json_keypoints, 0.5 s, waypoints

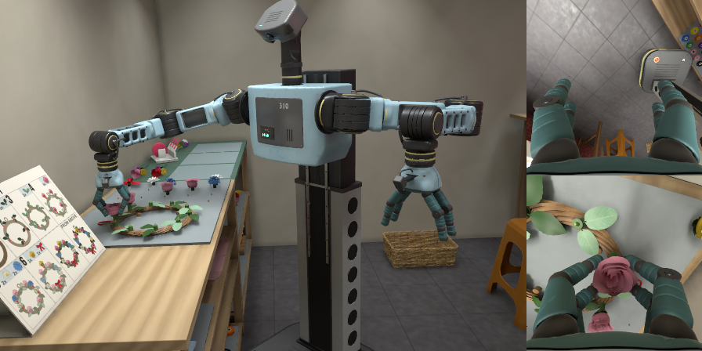R 496 -374 82, -2 -5 -100, 85 -52 1, 27, tips 19 -22 130, 19 21 130, -19 20 130, -19 -21 130. L 202 500 159, 0 0 -100, 0 -100 0, 112, tips 19 66 131, 19 -66 131, -19 -66 131, -19 66 131. Base. Camera 1039 938 513, -65 -72 -25, -73 68 -5
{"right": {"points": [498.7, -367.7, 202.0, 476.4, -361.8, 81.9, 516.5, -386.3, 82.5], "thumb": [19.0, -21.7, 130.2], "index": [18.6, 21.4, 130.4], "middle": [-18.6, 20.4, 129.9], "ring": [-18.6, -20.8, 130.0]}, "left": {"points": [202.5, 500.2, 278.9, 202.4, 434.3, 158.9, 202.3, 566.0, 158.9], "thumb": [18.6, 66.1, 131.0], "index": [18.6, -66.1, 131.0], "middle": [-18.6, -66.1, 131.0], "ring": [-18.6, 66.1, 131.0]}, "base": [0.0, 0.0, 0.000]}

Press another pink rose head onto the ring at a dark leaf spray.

{"right": {"points": [498.5, -368.0, 194.4, 480.0, -364.4, 74.4, 512.4, -384.2, 74.8], "thumb": [19.0, -17.3, 130.1], "index": [18.6, 14.9, 129.3], "middle": [-18.6, 15.8, 129.7], "ring": [-18.6, -16.1, 129.7]}, "left": {"points": [203.1, 500.0, 278.9, 203.0, 434.1, 158.9, 202.9, 565.8, 158.8]}, "base": [-0.4, -0.3, 0.000]}
